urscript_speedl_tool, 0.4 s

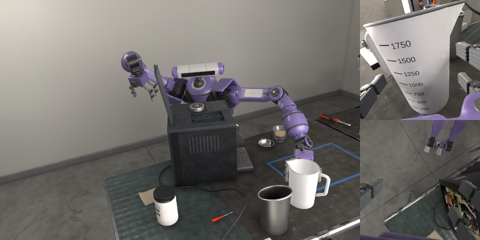R -271 597 1667, 11 96 25, 91 0 -41, 128. L 494 879 1129, -35 19 -92, -94 0 35, 128. Camera 987, -4 42 91, 100 10 0

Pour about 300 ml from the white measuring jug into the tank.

speedl(in_tool([0.000, 0.001, 0.001, 0.00, 0.00, 0.00]), a=5) # right
rq_move(0) # right
speedl(in_tool([-0.001, 0.001, 0.082, 0.00, 0.00, 0.00]), a=5) # left
rq_move(0) # left
